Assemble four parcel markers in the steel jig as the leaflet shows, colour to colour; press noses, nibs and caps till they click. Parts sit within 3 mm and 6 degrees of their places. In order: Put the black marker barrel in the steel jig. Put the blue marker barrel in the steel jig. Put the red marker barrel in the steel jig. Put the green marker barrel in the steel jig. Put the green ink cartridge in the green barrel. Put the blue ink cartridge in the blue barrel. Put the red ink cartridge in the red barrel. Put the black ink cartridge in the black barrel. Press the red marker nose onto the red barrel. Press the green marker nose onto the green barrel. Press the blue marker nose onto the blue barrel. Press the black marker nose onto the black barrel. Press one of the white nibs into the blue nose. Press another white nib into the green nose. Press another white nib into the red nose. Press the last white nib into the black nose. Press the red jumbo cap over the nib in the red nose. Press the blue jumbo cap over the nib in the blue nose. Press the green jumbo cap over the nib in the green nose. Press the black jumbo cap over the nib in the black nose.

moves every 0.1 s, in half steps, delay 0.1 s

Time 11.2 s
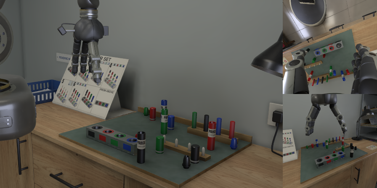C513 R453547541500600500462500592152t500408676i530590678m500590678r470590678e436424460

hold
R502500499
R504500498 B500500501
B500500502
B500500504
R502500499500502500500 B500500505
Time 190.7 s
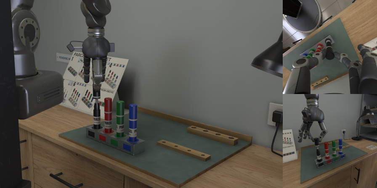C513 R456564563499600506480494598019t500478674i530595676m500520677r470600675e429420498

R500540500
R500538500e508514530
R499534498e506514526
R499528498e508512521
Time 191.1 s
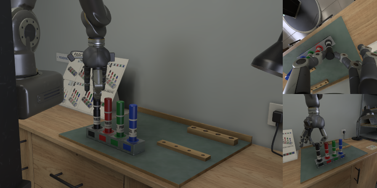C513 R456573563499600506480494598019t500478674i530595676m500520677r470600675e432424506

R500522500e508510516
R500522500e506510517
R499522498e504510513
Re505510511
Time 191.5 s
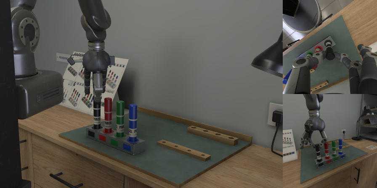C513 R456575563500600507480493598019t500479674i530595676m500521677r470600675e432425507

hold
hold
hold
R499512498t500519492m500468486
R497504499t500501500m500499501
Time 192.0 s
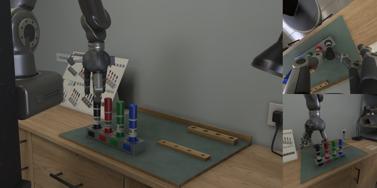C513 R456574563500600507480493598019t500479674i530595676m500521677r470600675e432425507

R500502500t500499500m500501500
R500498500t500498500m500502500
R500484500t500497500m500502500
R500464500t500491501i500509496m500508500r500507496
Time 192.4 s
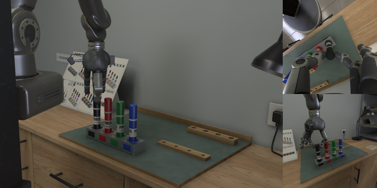C513 R456573563499600506480494598026t500476674i530595676m500525678r470600675e432424505

R498436492t500479501i500517491m500518500r500514491
R499418480t500483501i500517491m500515500r500515490
R498420456t500488501i500516489r500514490
R497430432i500514489r500513490
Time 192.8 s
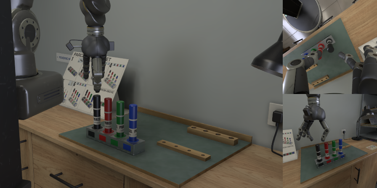C513 R456557558500600507480493598058t500459675i530612667m500540678r470614665e426418490

R497446419i500511491r500510492
R496460421i500508494
R497476441i500504497
R499486462
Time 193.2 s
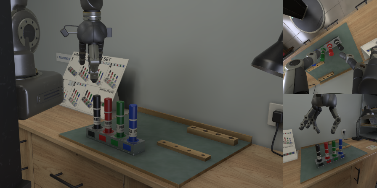C513 R455548543500600508480493598060t500458676i530624658m500541678r470623658e420414475

R500494482r500501499
hold
hold
hold
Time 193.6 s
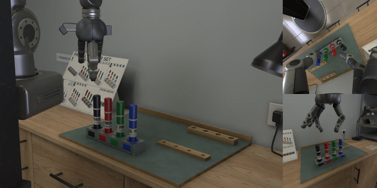C513 R455547540499600507480493598060t500458676i530624657m500541678r470624657e418414469

hold
hold
hold
hold
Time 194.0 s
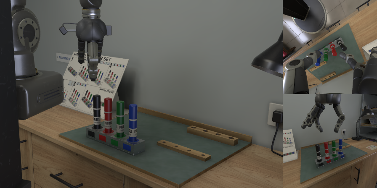C513 R455547540499600506480494598060t500458676i530624657m500541678r470625657e418414470

hold
hold
hold
hold
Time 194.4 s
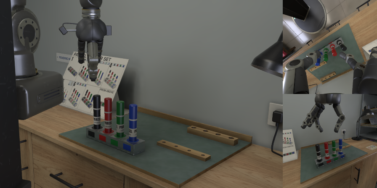C513 R455547540499600506480494598060t500458676i530624657m500541678r470625657e418414470

done
